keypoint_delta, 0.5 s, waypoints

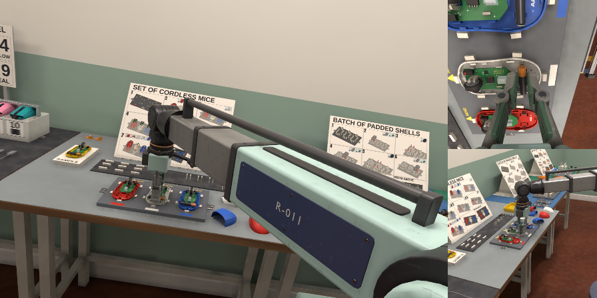R -123 440 785, 0 100 0, -1 0 -100, 13. Camera 1275, 5 33 94, 99 -16 0

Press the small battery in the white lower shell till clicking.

R500493500
